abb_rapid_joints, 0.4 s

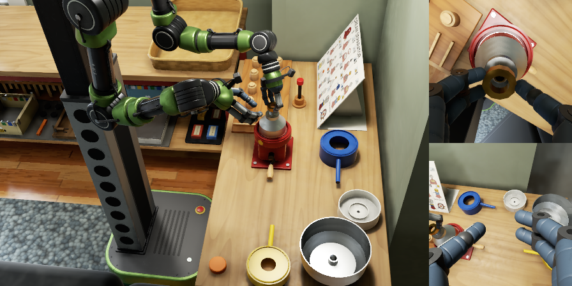R joints 20 -16 140 62 -100 61, 472 -190 1212, 74 20 -64, 26 -96 0, 34, tips 0 -26 145, 12 25 147, -12 25 147. L joints -12 0 101 29 -73 131, 503 81 990, -1 1 -100, 51 -86 -2, 32, tips 0 25 144, 12 -25 146, -12 -24 146. Torso joints 826. Base. Camera 614 -1252 2190, -17 68 -72, 98 16 -9
T_ROB_R: MoveAbsJ [19.9,-15.6,140.0,61.8,-100.3,61.4], vmax, fine, tool0;
T_ROB_R: g_MoveTo 33.9;
T_ROB_R: Set_thumb [0.0,-26.1,145.2];
T_ROB_R: Set_index [11.5,24.9,146.6];
T_ROB_R: Set_middle [-11.5,24.9,146.8];
T_ROB_L: MoveAbsJ [-12.3,-0.2,100.9,28.8,-73.3,130.8], vmax, fine, tool0;
T_ROB_L: g_MoveTo 31.9;
T_ROB_L: Set_thumb [0.0,24.7,144.3];
T_ROB_L: Set_index [11.5,-25.0,146.3];
T_ROB_L: Set_middle [-11.5,-23.7,146.1];
Set_torso [825.8];
Set_base [0.0,0.0,0.0];

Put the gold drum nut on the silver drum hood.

T_ROB_R: g_MoveTo 34.4;
T_ROB_R: Set_thumb [0.0,-26.4,145.3];
T_ROB_R: Set_index [11.5,24.7,146.7];
T_ROB_R: Set_middle [-11.5,24.8,146.9];
T_ROB_L: MoveAbsJ [-12.9,-0.5,100.8,28.0,-72.4,130.8], vmax, fine, tool0;
T_ROB_L: g_MoveTo 16.9;
T_ROB_L: Set_thumb [0.0,16.8,142.4];
T_ROB_L: Set_index [11.5,-17.6,144.6];
T_ROB_L: Set_middle [-11.5,-17.4,144.4];
Set_base [0.0,0.1,0.0];
